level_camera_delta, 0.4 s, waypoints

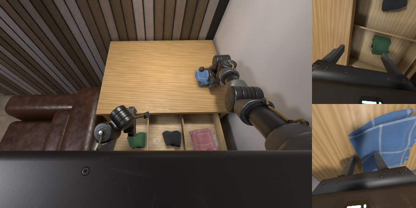R 358 743 548, 7 100 6, -1 -5 100, 52. L -113 686 254, 7 96 26, 2 26 -96, 110. Base. Head 0 62. Camera 1577, 0 88 47, 100 0 0

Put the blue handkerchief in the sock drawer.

R500504500 L500500500 B500500500
